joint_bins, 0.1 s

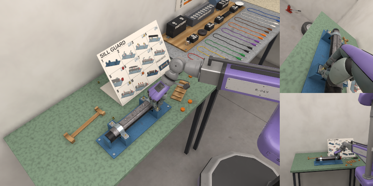R joints -18 86 60 33 -67 -65, 580 274 77, 0 0 -100, 27 96 0, 0, tips 14 41 120, 16 59 122, 7 33 70, -8 29 64, -17 31 56. Torso joints 668. Base. Camera 198 811 929, 45 -48 -75, -75 -66 -2

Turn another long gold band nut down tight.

128 128 127 127 130 132 0 128 128 128 128 128 128 128 128 128 128 128 128 128 128 128 128 128 128 128
